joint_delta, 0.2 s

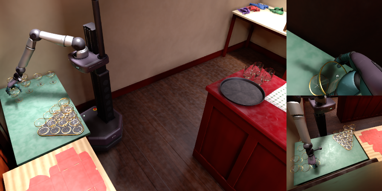R joints 49 79 19 70 8 0 -39, 600 -346 113, 0 1 -100, 95 -32 0, 82, tips 14 -1 125, 24 96 126, 6 96 126, -9 41 57, -21 41 52. Torso joints 836. Base. Camera 893 1605 1483, -53 -53 -66, -71 70 0

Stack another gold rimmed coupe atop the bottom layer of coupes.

R502430515598492480497485t501508501i500494501m500498501r499501499l500500500 B500500500
